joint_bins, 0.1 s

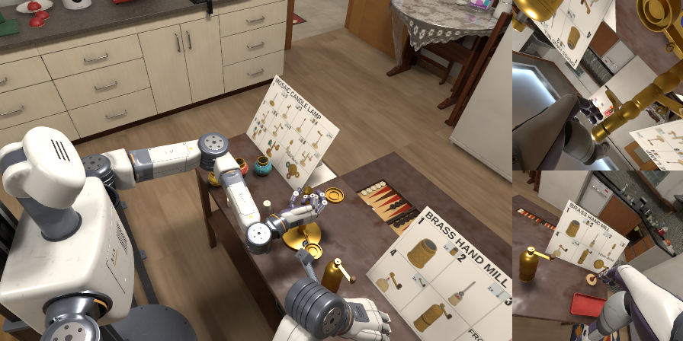R joints 78 48 -43 98 61 -99 34, 600 -291 311, 0 0 -100, 100 0 0, 96, tips 15 -12 123, 21 106 124, 4 106 125, -13 107 122, -28 104 102. L joints 82 17 -98 95 -9 -105 6, 659 126 235, 47 88 8, -88 47 2, 40, tips 15 -19 124, 24 -74 125, 6 -75 125, -10 -40 66, -22 -39 59. Torso joints 584. Base. Camera 360 -503 1044, 15 68 -72, 98 -21 0

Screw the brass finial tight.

128 128 128 128 128 128 128 255 128 128 128 128 128 128 128 128 128 128 128 128 128 128 128 127 130 137 131 137 129 129 108 128 128 128 128 128 128 128 128 128 128 128 128 128 128 128 128 128 128 128
